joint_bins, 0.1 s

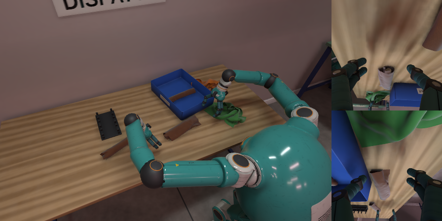R joints 96 53 -52 107 95 -84 -108, 477 -32 93, 1 37 -93, -100 -2 -2, 89, tips 0 -54 146, 12 53 147, -12 53 147. L joints 107 96 -90 92 -51 73 13, 495 362 74, 1 -43 -90, 100 3 0, 89, tips 0 54 146, 12 -53 147, -12 -52 147. Torso joints 411. Base. Camera -80 675 977, 57 -39 -72, -56 -83 1

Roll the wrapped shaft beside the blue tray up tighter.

134 123 126 126 126 124 133 182 128 128 128 128 128 128 128 128 128 132 128 129 133 121 128 138 182 128 128 128 128 128 128 128 128 128 128 128 128 128
